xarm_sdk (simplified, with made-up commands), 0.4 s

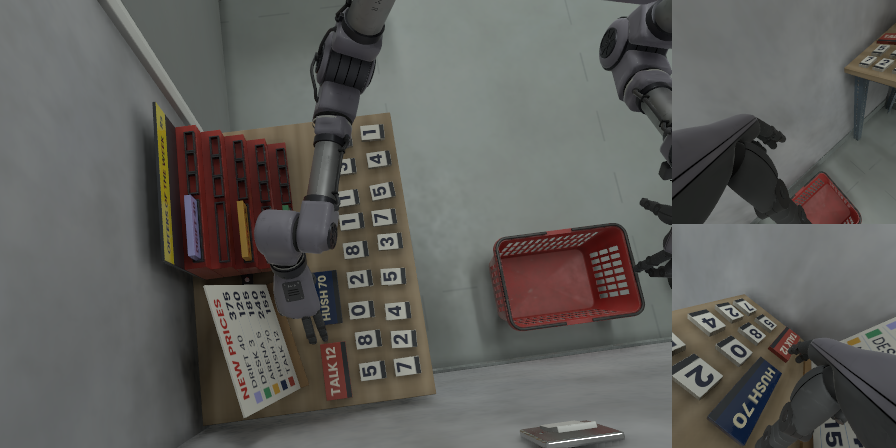R 513 -328 41, -2 4 -100, 94 33 -1, 96, tips 15 -7 125, 28 128 112, 5 128 120, -11 33 67, -26 32 63. L 335 256 187, -17 -8 -98, -98 -10 18, 96, tips 15 12 123, 26 -105 124, 5 -106 125, -16 -106 122, -40 -102 103. Base. Camera 590 -263 1101, -22 -3 -98, -13 99 0
right.set_servo_cartesian([512.8, -327.5, 41.3, -179.4, -2.5, 109.3])
right.set_gripper_position(850)
right.move_thumb(15.4, -6.5, 124.7)
right.move_index(28.4, 127.6, 112.3)
right.move_middle(5.0, 128.4, 119.7)
right.move_ring(-10.6, 32.7, 67.3)
right.move_little(-25.7, 31.5, 62.7)
left.set_servo_cartesian([335.2, 256.2, 186.9, 169.7, -3.7, -83.4])
left.set_gripper_position(850)
left.move_thumb(15.0, 12.0, 123.1)
left.move_index(25.9, -105.4, 124.4)
left.move_middle(5.0, -106.2, 125.3)
left.move_ring(-16.1, -106.3, 121.7)
left.move_little(-39.7, -102.0, 103.2)
base.move(0.0, 0.0, 0.0)

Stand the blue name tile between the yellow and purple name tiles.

right.set_servo_cartesian([493.8, -316.1, 29.3, -179.2, -3.8, 108.9])
right.move_thumb(15.1, -7.1, 124.5)
right.move_index(28.8, 127.5, 112.4)
right.move_middle(5.0, 128.6, 119.6)
right.move_ring(-10.4, 32.7, 67.7)
right.move_little(-25.3, 31.7, 62.7)
left.set_servo_cartesian([334.1, 257.1, 186.7, 169.7, -3.7, -83.4])
